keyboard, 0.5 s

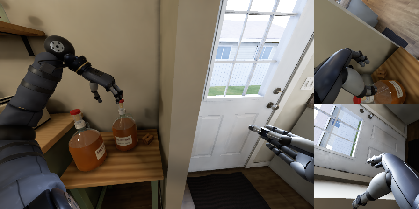R 297 185 238, -41 -1 91, 86 33 39, 96, tips 15 -12 123, 21 106 124, 4 106 125, -13 107 122, -28 104 102. L -209 170 419, -2 96 26, -100 -1 -2, 61, tips 15 -9 125, 24 -84 126, 6 -85 125, -10 -40 66, -21 -39 60. Base. Camera 1316, 0 42 91, 100 0 0

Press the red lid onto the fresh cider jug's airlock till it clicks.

L> d1 f20 s4 x1
